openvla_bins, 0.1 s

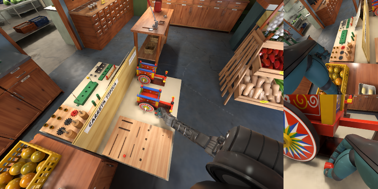R 140 180 1028, -50 35 79, 28 -80 53, 5, tips 16 32 124, 16 60 125, 7 44 70, -10 40 62. L -463 311 104, 0 58 82, 33 77 -55, 96, tips 15 12 123, 21 -106 124, 4 -106 125, -13 -107 122. Base. Head -48 55. Camera 1807, 0 -58 -81

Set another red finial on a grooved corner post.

128 128 128 128 128 128 0 128 128 128 128 128 128 128 128 127 128 128 127 128 128 128 128 128 128 255 128 128 128 128 128 128 128 128 128 128 128 128 128 128 128 128 128
